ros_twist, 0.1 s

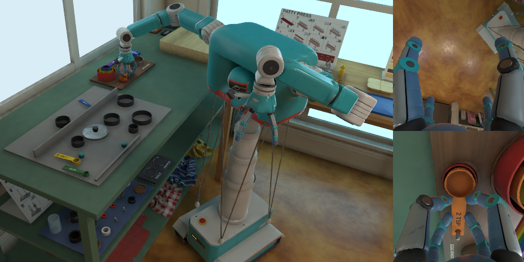R 252 -673 40, -3 1 -100, -28 -96 0, 29, tips 0 -21 123, 23 0 122, 0 22 123, -22 0 122. L 422 370 366, 1 0 -100, 1 -100 0, 126, tips 0 73 123, 73 0 123, 0 -73 123, -73 0 123. Base. Camera 1152 929 987, -54 -61 -58, -78 63 7

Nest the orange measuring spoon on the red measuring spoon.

right_twist: {linear: {x: 0.000, y: 0.000, z: 0.000}, angular: {x: 0.00, y: 0.00, z: 0.00}}
right_gripper: {position: 0.032}
right_thumb: {thumb_x: 0.000, thumb_y: -0.024, thumb_z: 0.001}
right_index: {index_x: 0.023, index_y: 0.000, index_z: 0.002}
right_middle: {middle_x: 0.000, middle_y: 0.023, middle_z: 0.002}
right_ring: {ring_x: -0.019, ring_y: 0.000, ring_z: 0.001}
left_twist: {linear: {x: 0.000, y: 0.000, z: 0.000}, angular: {x: 0.00, y: 0.00, z: 0.00}}
left_gripper: {position: 0.126}
left_thumb: {thumb_x: 0.000, thumb_y: 0.000, thumb_z: 0.000}
left_index: {index_x: 0.000, index_y: 0.000, index_z: 0.000}
left_middle: {middle_x: 0.000, middle_y: 0.000, middle_z: 0.000}
left_ring: {ring_x: 0.000, ring_y: 0.000, ring_z: 0.000}
cmd_vel: {linear: {x: 0.000, y: 0.000}, angular: {z: 0.00}}
